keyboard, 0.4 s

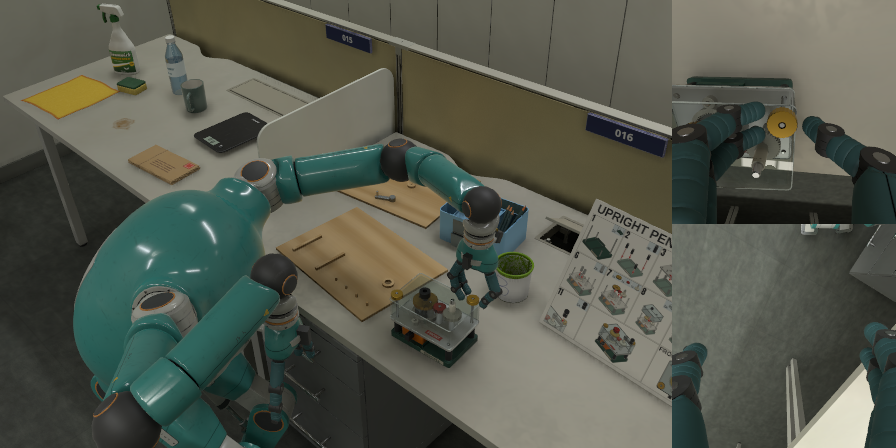R -146 970 874, 0 100 0, 28 0 96, 126, tips 0 -75 146, 12 74 147, -12 74 147. L 213 1063 1164, -2 100 1, 71 2 -70, 31, tips 0 24 146, 12 -24 147, -12 -23 147. Base. Camera 1196, -4 59 81, 100 7 0

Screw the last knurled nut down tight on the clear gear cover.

L> q15
